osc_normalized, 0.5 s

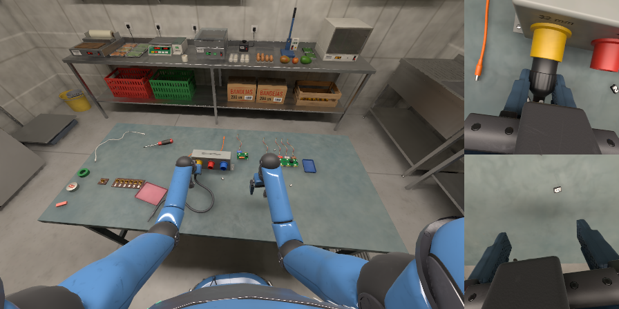R 494 -183 133, 0 0 -100, 0 -100 0, 94. L 677 154 65, 43 -6 -90, -16 -99 0, 33. Base. Camera 104 -6 874, 65 -5 -76, -8 -100 0

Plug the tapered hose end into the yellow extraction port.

[0.000, 0.000, 0.000, 0.000, 0.000, 0.000, -1.00, 0.073, -0.010, 0.002, 0.000, 0.000, 0.000, 1.00, 0.000, 0.000, 0.000]
